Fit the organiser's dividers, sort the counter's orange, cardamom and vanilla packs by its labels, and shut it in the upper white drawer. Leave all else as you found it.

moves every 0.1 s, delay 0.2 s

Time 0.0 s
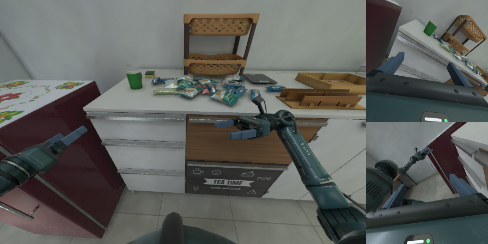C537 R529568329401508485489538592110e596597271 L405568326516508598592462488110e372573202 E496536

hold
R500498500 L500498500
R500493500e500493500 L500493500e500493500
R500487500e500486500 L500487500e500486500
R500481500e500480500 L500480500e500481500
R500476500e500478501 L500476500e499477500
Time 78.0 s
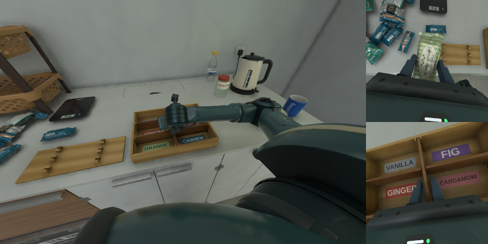C542 R483598355484576563597500524022e565565333 L353562292499581558600500502052e367544191 E470542

R512471513500493500500 L557508519498521501500
R520473523499487500503 L560508520498522501500
R526475529499484500500 L561508520498522501500
R528475530499484500503 L560509519498522501500
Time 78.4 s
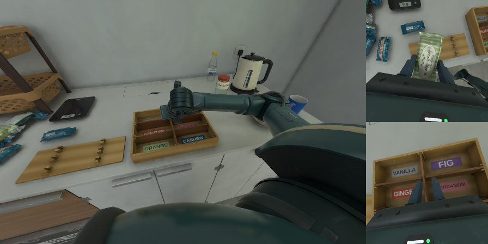C542 R486587359481576562595499531028e568560333 L373564299512583555597501477052e366545196 E470542

R528475531499484500500 L559509519499521501500e501504535
R527476531499483499503e531480483 L560509518499521500500e504503539
R527477530499484499500 L560508518498522501500e506505543
R526478528499485500500 L559508518498522501500e509506545
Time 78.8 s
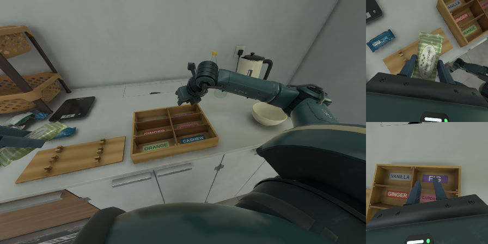C542 R499575373466578553584500555034e588549324 L402568307529584546583502444052e366548214 E470542

R522482523499487500500 L558508519498521501500e513504548
R516486517500490500500 L558508518499521500500e517504548
R509492509500494500500 L557509517499522501500e520503547
R503498503500498500503 L554511516498521501500
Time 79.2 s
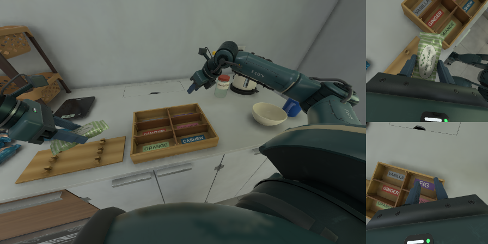C542 R509568383457579544572501569034e593546320 L427572315540586532561501421052e372550234 E470542

L550513515499517501500
L546515513499512501500
L541517512500509501500
L539518511500508501500
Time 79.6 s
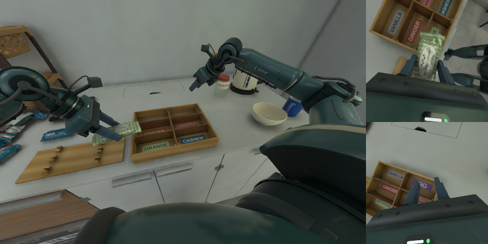C542 R510567383456578544571501570037e594546320 L446577320545587520541500409052e379551248 E470542

L536519510499508501500
L534518509499508501500
L528515508500506501500
L522511506500504501500
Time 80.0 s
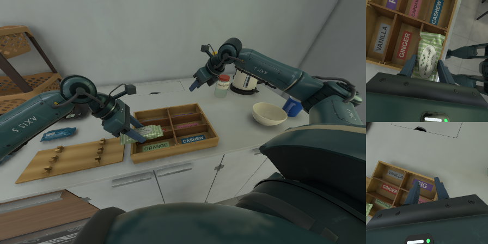C542 R510567383456579544571501570037e594546320 L462584325545588513529499404052e389554260 E470542

L512506503500502500500
hold
L499500500
hold
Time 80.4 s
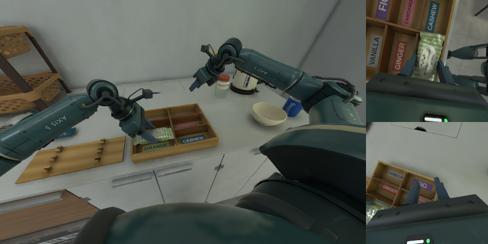C542 R510567383456579544571501570037e594546320 L470588326545588511524499403052e396556265 E470542

hold
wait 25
L500501500
L499505498500501501500
L498511497500501502500
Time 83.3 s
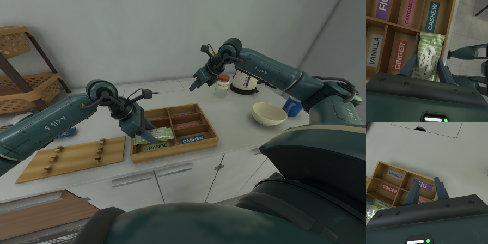C542 R510567383456579544571501570037e594546320 L470588327545588511524499403052e396556265 E470542

L498515497499500503500
L499517499499500503500
L500517500499500503500
L500517500499500503500
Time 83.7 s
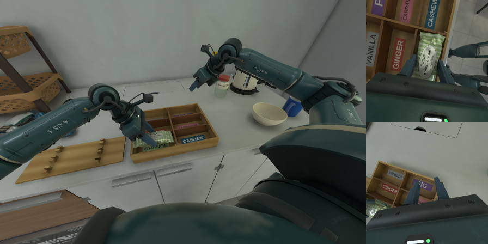C542 R510567383456579544571501570037e594546320 L470593326543590510524500403052e396557265 E470542

L500514500499500503500
L500511500500500502505
hold
L500500500500500501500
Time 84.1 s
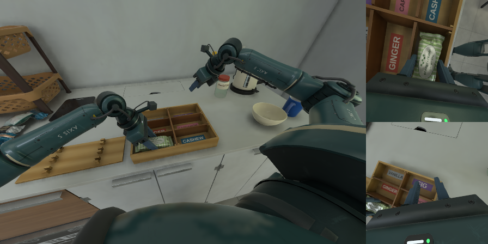C542 R510567383456579544571501570037e594546320 L470600326539592509523499403053e398559265 E470542

R498501500500501499500 L500492500
R497502500500502499500 L500482500
R496502500500502500500 L500472500
R495503500500502501500 L499468500500499499500
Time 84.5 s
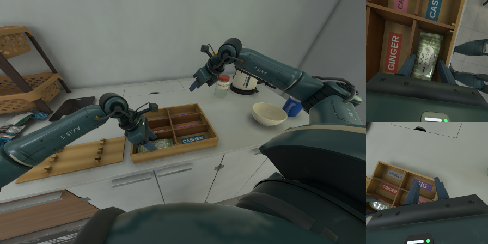C542 R509567383457579544571500570037e593546320 L470599326538592509523500403057e398558266 E470542

R495504500500503500500 L494471500499492497500
R494504500500504500500 L486477500498484495500
R493503500501504500500 L479484500498477492500
R493504500501504500500 L475489500498472491500
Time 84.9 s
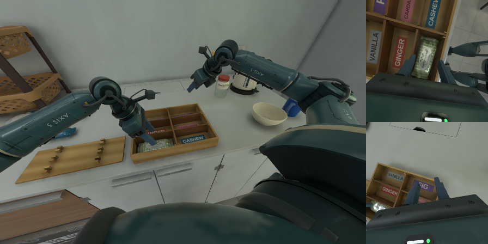C542 R507569383458579545574500568037e592546322 L468587326539592510528499404057e396553266 E470542

R492505500500504500500 L473492500497470490500
R492505500500504500500 L473493501496470489500
R491506500500505500500 L473495501497469489500
R491506500501505500500 L473497502497469490500
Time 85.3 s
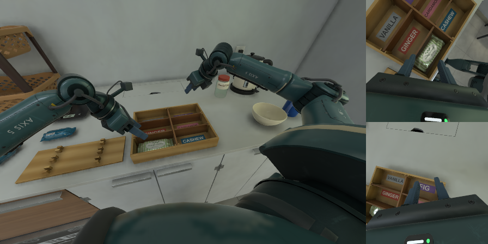C542 R504570384461578548578500563037e590547323 L459582326544587523561490421057e387553258 E470542

R490506499501505501500 L474498502497470488500
R490506500500505501500 L475499502497472486497
R490507500500506500500 L475502502497472484500
R490507500500506500500 L475504503497472484500
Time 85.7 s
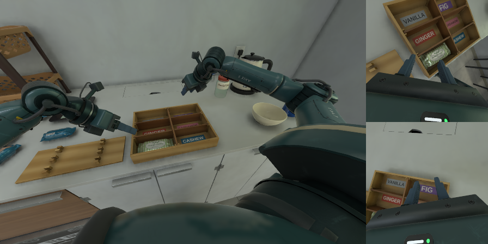C542 R500573383464578552582500557037e586549325 L447580327544581539586475456057e380556247 E470542

R491507500501505500500 L475506504497472484500
R491506500501505500500 L475506504497473483497
R491506500500505500500 L475507504498472483500
R491506500500505500500 L475507503498472484497
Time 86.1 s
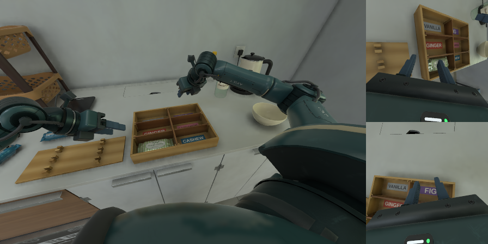C542 R496576384469577555587500550037e581551329 L435582328542572555587450499051e374562234 E470542

R492505500500504500500 L475506503497472484500
R493505500501504500500 L474507503497472483500
R494504500501504500500 L474507503498472483500
R494504499500503500500 L474508503498473484497
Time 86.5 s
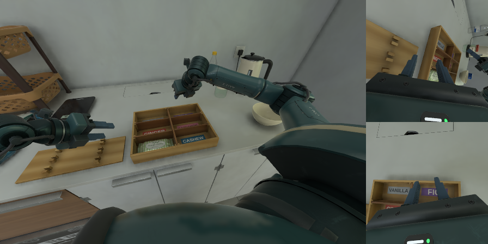C542 R493578384472577557590500544037e578552330 L426584329535566566569434529048e373565228 E470542

R495503500500503500500 L474507503497473484496
R495504500500503500500 L475507502497474485500
R496503500500502500500 L479506502498478487500
R496502500500502501500 L484505501499483490500e501504497
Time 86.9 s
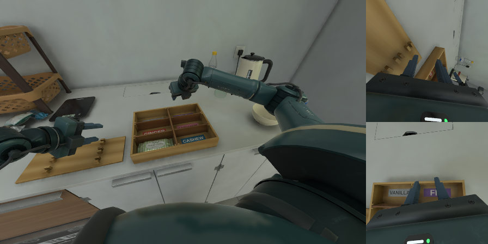C542 R490580383475577559592500540037e574553332 L415587331522562575535423553044e373570222 E470542

L492503501499491495500
L497500500
L500500500500499500500
hold
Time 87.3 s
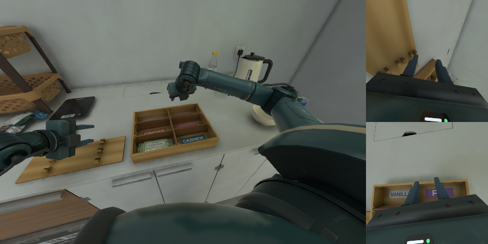C542 R489580383476577559593501537037e573554332 L408589331511561578509421561044e374572220 E470542

hold
L500499500
R500496500e500493500 L500495500e500495500
R500488500e500486500 L500488500e500487500
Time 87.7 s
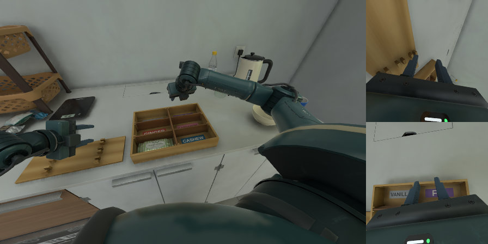C542 R489580383476577559593501537037e573554332 L408589331511561578509421561044e374572220 E470542

R500480499e500479500 L500480500e500480500
R500475499e499477501 L500475500e500477500
R500472500e499475501 L500472500e499476501
R500476500e499478501 L500476500e499478501
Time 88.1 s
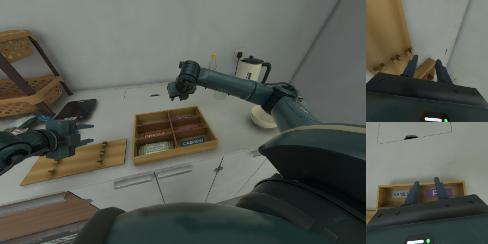C542 R489580383476577560593501537037e573555332 L408589331511561578509421561044e373573221 E470542

R500481500e500481500 L500481500e500481500
R500481500e500481500 L500481500e500481499
R500480500e499480500 L500480500e500480500
R500482500e500481500 L500482500e500481499
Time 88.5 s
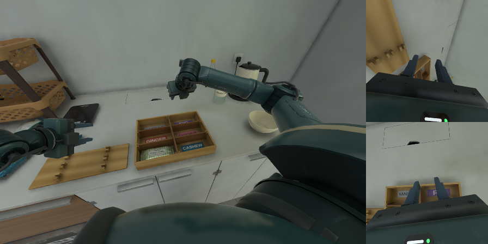C542 R489579383476577559593501537037e573553332 L408587331511561578509421561044e373571221 E470542

R500489500e500484499 L500489500e501484498
hold
hold
hold
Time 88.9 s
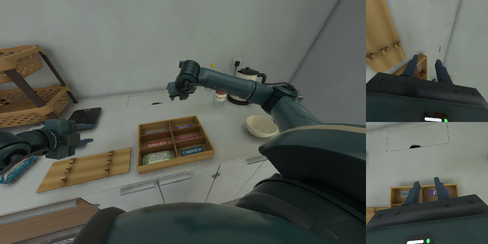C542 R489581383476577559593501537037e573554332 L408589331511561578509421561044e373573221 E470542

hold
hold
E507501
E529503
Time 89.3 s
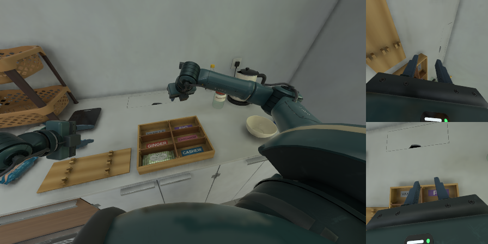C542 R489581383476577559593501537037e573554332 L408590331511561578509421561044e374572220 E470542

E557505
E578507
E579507
E558505
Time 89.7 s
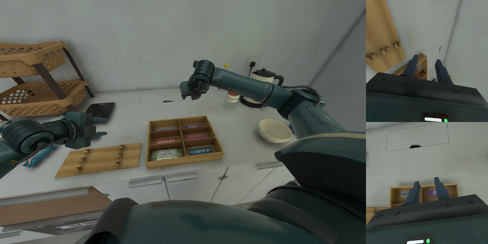C543 R510580383484577562597501524037e586554321 L423589342521561576517421559044e374572237 E478543

hold
hold
hold
hold
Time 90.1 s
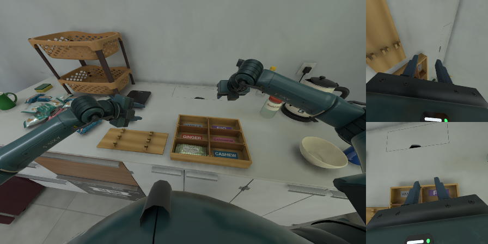C544 R546580375499577564600501500037e605553297 L452589357539561569531421553044e379571266 E492544

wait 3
B500501500
B500502500
B501504501
B502507502
B502509502
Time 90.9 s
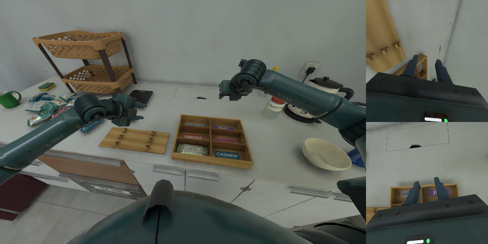C544 R547580375500577564600501500037e605553296 L453589357539561568531421553044e379571267 E492544

B502510502
B502512502
B503514503
B503516504
